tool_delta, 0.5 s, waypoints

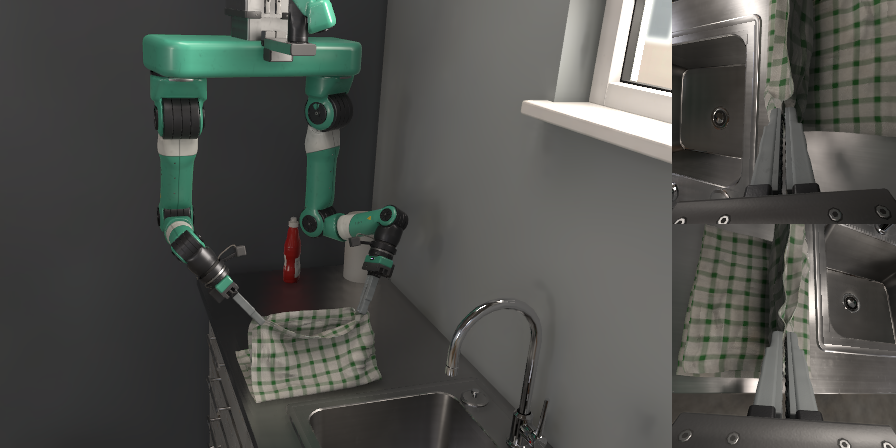R -142 767 1488, 69 73 0, 27 -25 -93, 3. L 109 765 1567, -29 84 -46, -42 32 85, 3. Base. Camera 927, 2 33 94, 100 -6 0

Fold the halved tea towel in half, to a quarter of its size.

R461402540519506466497 L466601538484499523497 B500500500
